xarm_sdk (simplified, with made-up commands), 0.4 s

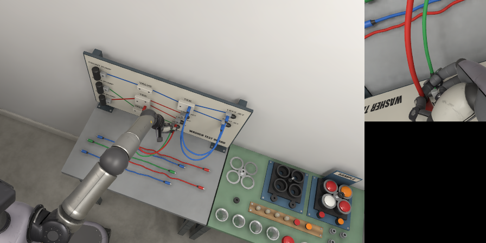R 569 -481 154, 23 -89 -39, 12 42 -90, 0, tips 15 30 90, 16 45 92, 5 38 53, -9 37 47. Base. Camera -23 -455 1443, 45 -3 -89, 15 -98 11
arm.set_servo_cartesian([568.7, -481.4, 154.4, -113.5, 11.6, -170.4])
arm.set_gripper_position(0)
arm.move_thumb(15.2, 30.1, 90.3)
arm.move_index(16.2, 44.9, 91.7)
arm.move_middle(5.3, 37.7, 52.7)
arm.move_ring(-8.6, 36.6, 46.6)
base.move(0.0, 0.0, 0.0)

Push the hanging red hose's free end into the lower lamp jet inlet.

arm.set_servo_cartesian([579.1, -482.9, 154.8, -113.4, 11.8, -170.9])
arm.move_thumb(16.5, 44.2, 82.4)
arm.move_index(18.5, 31.4, 82.8)
arm.move_ring(-8.6, 36.7, 46.5)
base.move(0.1, 0.0, 0.0)
